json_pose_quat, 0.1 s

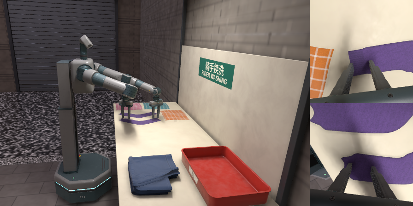R 424 -129 30, 0 0 -100, 82 -57 0, 55. L 712 -147 31, 0 0 -100, -92 -38 0, 45. Base. Camera 282 -2088 775, 20 94 -29, 98 -20 4
{"right": {"position": [0.424, -0.129, 0.030], "rotation": [0.002, -0.887, -0.461, 0.001], "gripper": 0.055}, "left": {"position": [0.712, -0.147, 0.031], "rotation": [0.001, -0.831, 0.556, 0.000], "gripper": 0.045}, "base": [0.000, 0.000, 0.000]}

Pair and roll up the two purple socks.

{"right": {"position": [0.420, -0.132, 0.021], "rotation": [0.000, -0.887, -0.461, 0.002]}, "left": {"position": [0.709, -0.149, 0.022]}}
